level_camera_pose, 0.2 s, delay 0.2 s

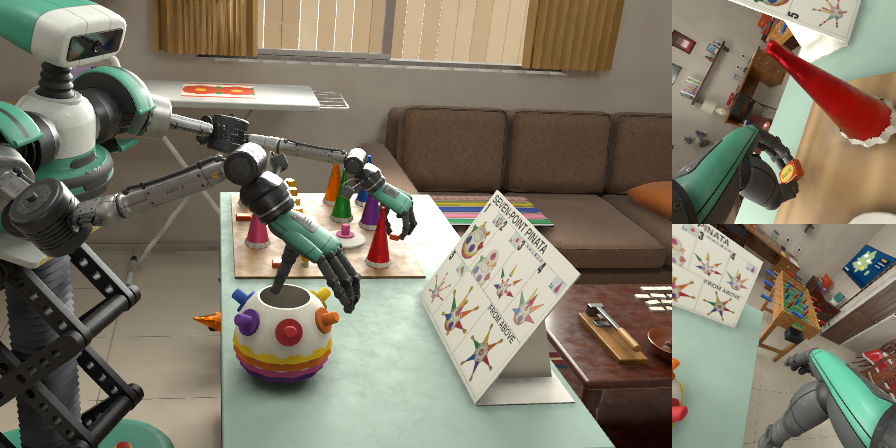R 2 528 1023, 1 100 0, 97 -1 -23, 96, tips 15 -12 123, 21 106 124, 4 106 125, -13 107 122, -28 104 102. L 214 752 1825, 20 95 24, -89 8 44, 21, tips 15 -23 125, 24 -59 126, 6 -59 126, -10 -40 63, -21 -40 56. Base. Camera 801, 3 37 93, 100 -7 0
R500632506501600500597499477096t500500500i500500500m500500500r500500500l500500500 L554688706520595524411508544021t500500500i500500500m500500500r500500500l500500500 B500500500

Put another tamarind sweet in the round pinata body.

L553665690518596520414506550007t501487497i499507497m500506497r500500496l500500497
